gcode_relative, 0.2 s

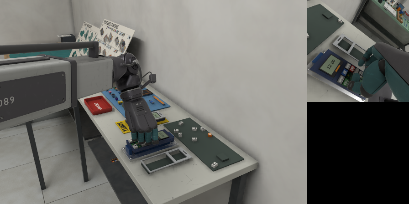R 616 95 41, 12 11 -99, -28 -95 -14, 6, tips 18 29 104, 18 65 105, 7 36 87, -8 32 78, -18 32 70. Base. Camera 176 -379 479, 63 64 -43, 72 -70 1

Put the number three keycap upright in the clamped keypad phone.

G91 G1 X0.2 Y0.1 Z-3.4 A-4.2 B-4.5 C0.5 S6.6
